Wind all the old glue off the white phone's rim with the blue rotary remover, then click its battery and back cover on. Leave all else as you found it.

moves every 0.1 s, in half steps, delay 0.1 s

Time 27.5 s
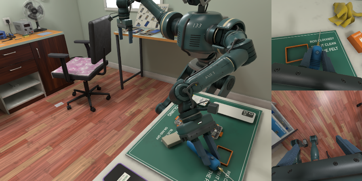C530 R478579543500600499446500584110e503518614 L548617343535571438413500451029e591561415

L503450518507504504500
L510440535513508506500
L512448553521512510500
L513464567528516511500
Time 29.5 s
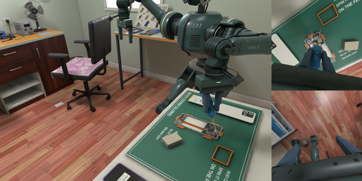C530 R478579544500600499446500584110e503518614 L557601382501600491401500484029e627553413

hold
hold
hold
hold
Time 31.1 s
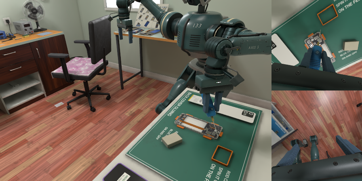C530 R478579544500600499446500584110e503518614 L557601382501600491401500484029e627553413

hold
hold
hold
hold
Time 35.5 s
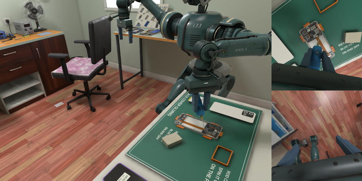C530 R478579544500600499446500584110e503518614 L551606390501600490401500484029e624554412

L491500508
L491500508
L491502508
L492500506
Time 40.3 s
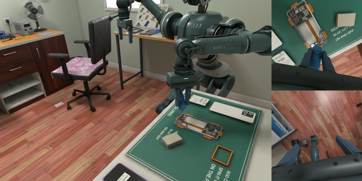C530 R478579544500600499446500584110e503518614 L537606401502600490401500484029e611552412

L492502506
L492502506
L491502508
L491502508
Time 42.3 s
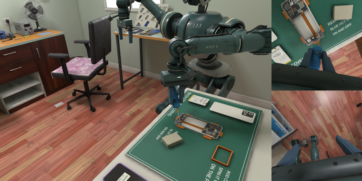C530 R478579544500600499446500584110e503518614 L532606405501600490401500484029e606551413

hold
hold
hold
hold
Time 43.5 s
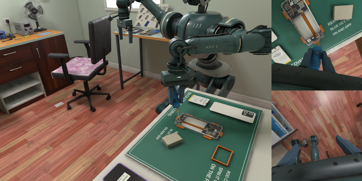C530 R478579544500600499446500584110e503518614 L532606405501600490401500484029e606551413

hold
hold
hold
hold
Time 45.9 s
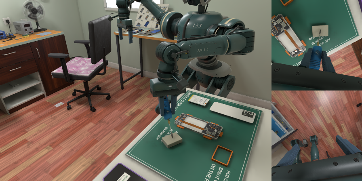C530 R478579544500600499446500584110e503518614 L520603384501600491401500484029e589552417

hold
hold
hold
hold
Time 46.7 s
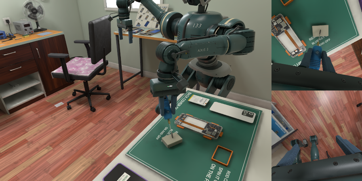C530 R478579544500600499446500584110e503518614 L520603384501600491401500484029e589552417

L499502502
hold
L500500503
hold
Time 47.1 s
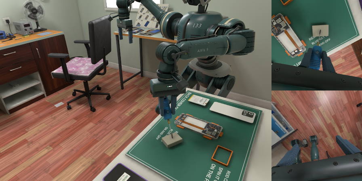C530 R478579544500600499446500584110e503518614 L520604384501600491401500484029e589552417

L499502502
hold
L500502503
hold
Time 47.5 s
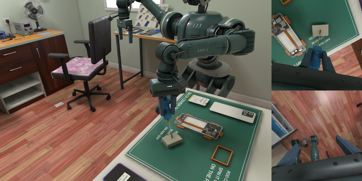C530 R478579544500600499446500584110e503518614 L520604385501600491401500484029e589552417

L502502501
hold
hold
L502502501
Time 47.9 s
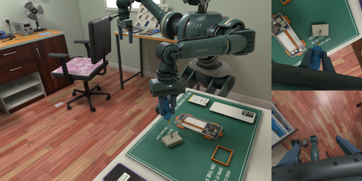C530 R478579544500600499446500584110e503518614 L520604385501600490401500484029e590552417

L500500503
hold
hold
hold
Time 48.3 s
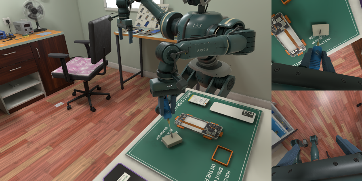C530 R478579544500600499446500584110e503518614 L520604385501600491401500484029e590552417

L500502503
hold
hold
L502500501
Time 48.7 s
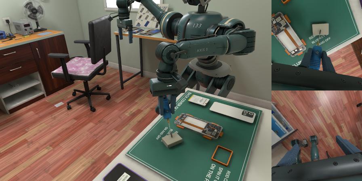C530 R478579544500600499446500584110e503518614 L520604386501600490401500484029e590552417

hold
hold
hold
L499500502
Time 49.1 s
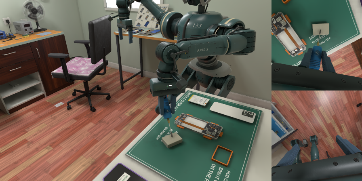C530 R478579544500600499446500584110e503518614 L520604386501600491401500484029e590552417

hold
L500502503
hold
hold
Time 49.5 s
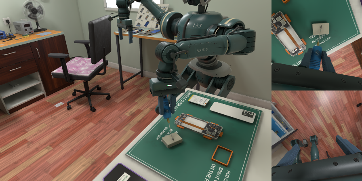C530 R478579544500600499446500584110e503518614 L520604386501600491401500484029e590552417

hold
hold
hold
hold
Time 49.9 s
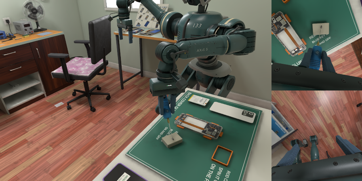C530 R478579544500600499446500584110e503518614 L520604386501600491401500484029e590552417

hold
hold
hold
hold
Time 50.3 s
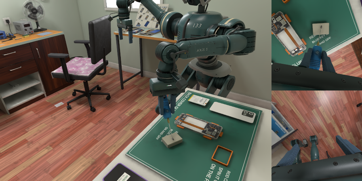C530 R478579544500600499446500584110e503518614 L520604386501600491401500484029e590552417

hold
hold
hold
hold
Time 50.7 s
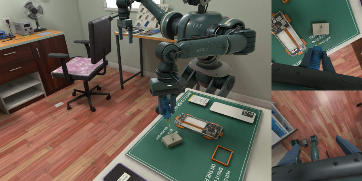C530 R478579544500600499446500584110e503518614 L520604386501600491401500484029e590552417

hold
hold
hold
hold
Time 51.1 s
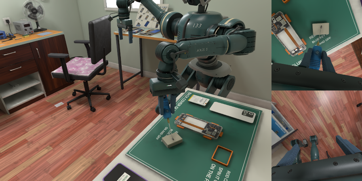C530 R478579544500600499446500584110e503518614 L520604386501600491401500484029e590552417

hold
hold
hold
hold
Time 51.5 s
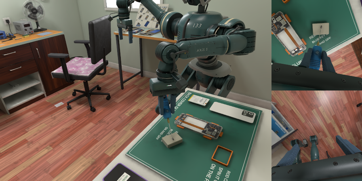C530 R478579544500600499446500584110e503518614 L520604386501600491401500484029e590552417

hold
L505490507
L511482518
L528482540
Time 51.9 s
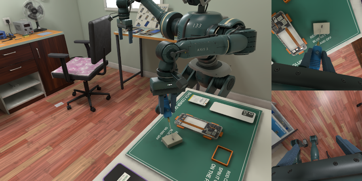C530 R478579543500600499446500584110e503518614 L521603387501600491401500484029e590552417

L546492566
L552502574
L549510569e559498490
L529518543
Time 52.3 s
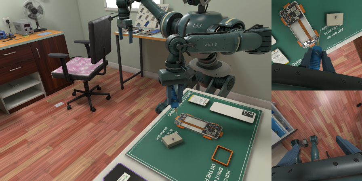C530 R478579544500600499446500584110e503518614 L530602400501600491401500484029e603551414

L510524516
L500518503
hold
hold
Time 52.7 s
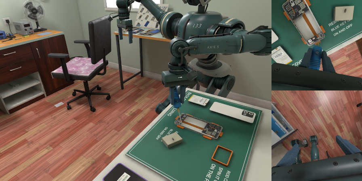C530 R478579543500600499446500584110e503518614 L533606404502600491401500484029e607552413

hold
hold
hold
hold
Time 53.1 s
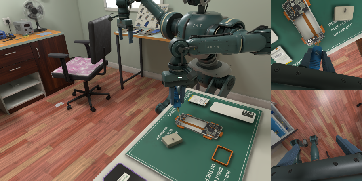C530 R478579544500600499446500584110e503518614 L533606404502600491401500484029e607552413

hold
hold
hold
hold
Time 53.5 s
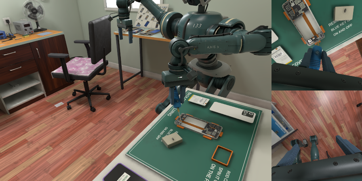C530 R478579544500600499446500584110e503518614 L533606404502600491401500484029e607552413

hold
hold
hold
hold
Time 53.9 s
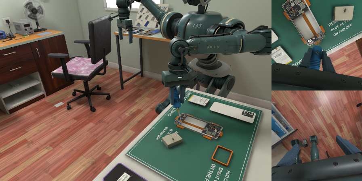C530 R478579544500600499446500584110e503518614 L533606404502600491401500484029e607552413

L502500501
L499502502
L493502505
L491502508
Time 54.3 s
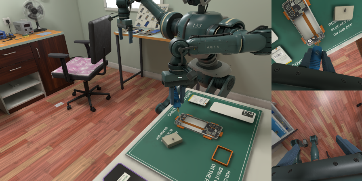C530 R478579544500600499446500584110e503518614 L532606404501600491401500484029e607552413

L491502508
L492502506
L492502506
L491500508
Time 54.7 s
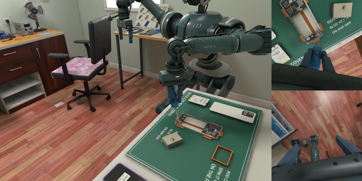C530 R478579544500600499446500584110e503518614 L530606406502600490401500484029e605551413

L491500508
L491502508
L493502508
L493500508
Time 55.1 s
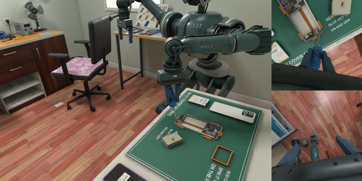C530 R478579544500600499446500584110e503518614 L528606407502600490401500484029e603551414

L495500509
L496502510
L500502513
L504500511
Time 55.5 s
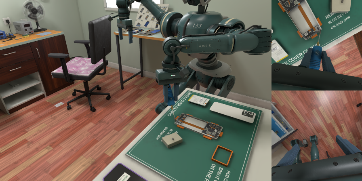C530 R478579544500600499446500584110e503518614 L527606409501600490401500484029e602551414

L506500508
L506500508
L508502509
L508500509
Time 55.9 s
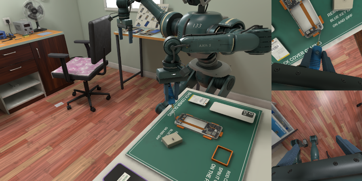C530 R478579544500600499446500584110e503518614 L528606411501600491401500484029e603551414

L508500509
L506500508
L505500510
L506500511
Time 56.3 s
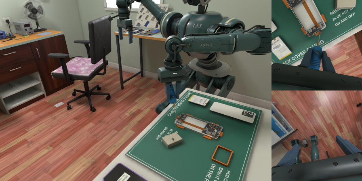C530 R478579544500600499446500584110e503518614 L530606413502600491401500484029e604551413

L508500509
L508500509
L508500509
L506502508
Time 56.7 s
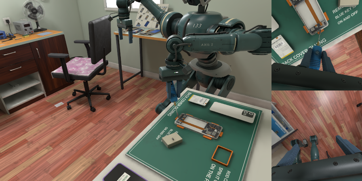C530 R478579544500600499446500584110e503518614 L532606416502600491401500484029e606551413

L506500508
L506500511
L508500509
L506502508
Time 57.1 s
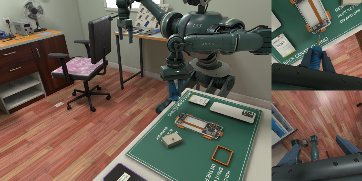C530 R478579544500600499446500584110e503518614 L533606417502600491401500484029e607551413

L506502508
L506500511
L508500509
L508502509
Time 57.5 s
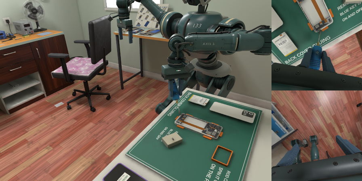C530 R478579544500600499446500584110e503518614 L534606419502600491401500484029e608552413

L508502509
L508500509
L506500508
L506500508
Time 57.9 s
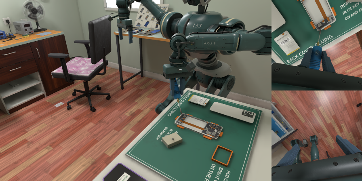C530 R478579544500600499446500584110e503518614 L536606421502600491401500484029e609552413

L509502508
L510502504
L511500499
L511500496
